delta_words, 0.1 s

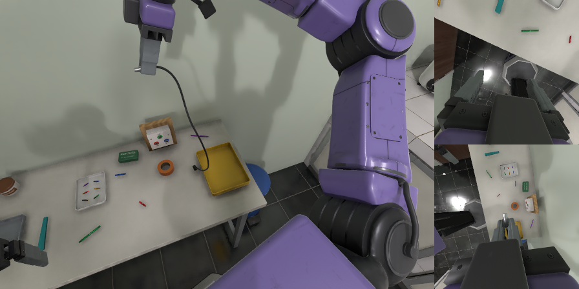R -140 226 383, -33 94 -9, -34 -3 94, 11. L -401 472 48, 0 100 0, 82 0 57, 94. Base. Head -34 52. Camera 695, 0 78 62, 100 0 0

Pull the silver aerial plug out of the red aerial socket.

R right 25 up 36 away 9 tipnear 1 ccw 9 tipright 1 close 11 L right 0 E501500
